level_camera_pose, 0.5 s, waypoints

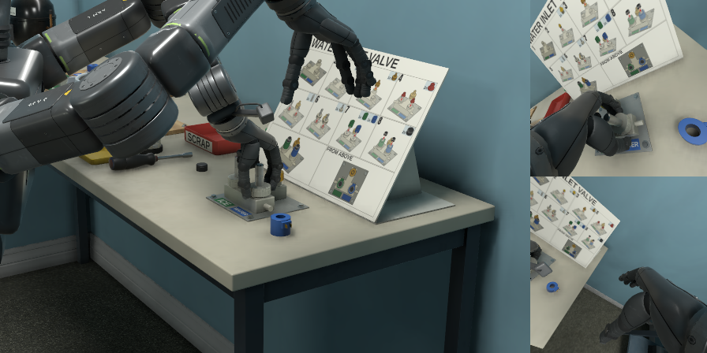R 84 282 1260, 0 100 0, 85 0 52, 96, tips 15 -12 123, 21 106 124, 4 106 125, -13 107 122, -28 104 102. L -8 517 1519, 0 100 1, -63 0 -77, 47, tips 15 -16 125, 24 -78 125, 6 -78 125, -10 -40 66, -21 -39 59. Camera 564, 0 31 95, 100 -1 0
R521570565500600500585500552096t500500500i500500500m500500500r500500500l500500500 L498629630500600501437500423047t500500500i500500500m500500500r500500500l500500500

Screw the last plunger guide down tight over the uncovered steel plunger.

L498629630500600500432500426036t500492500i500502500m500508500l501501499
